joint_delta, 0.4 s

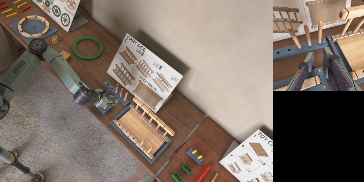R joints -11 104 83 117 119 84 -84, 657 -401 89, 64 -31 -70, -43 -90 1, 23. Torso joints 541. Base. Camera 128 -698 1213, 50 17 -85, 56 -81 17

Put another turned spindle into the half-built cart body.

R417471510483515438580500 B500500500
